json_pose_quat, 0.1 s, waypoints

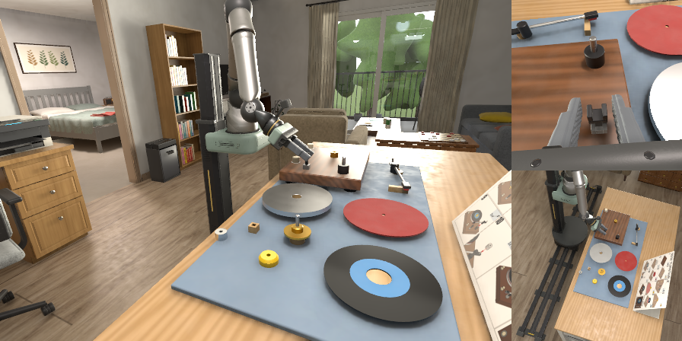R 451 -350 101, 81 0 -58, 0 -100 0, 32. Base. Camera 663 -1148 343, -41 85 -33, 90 43 -4
{"arm": {"position": [0.451, -0.350, 0.101], "rotation": [0.002, 0.889, 0.001, 0.458], "gripper": 0.032}, "base": [0.000, 0.000, 0.000]}

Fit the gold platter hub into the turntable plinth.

{"arm": {"position": [0.442, -0.355, 0.131], "rotation": [0.003, 0.889, 0.001, 0.458]}, "base": [0.000, -0.001, 0.000]}
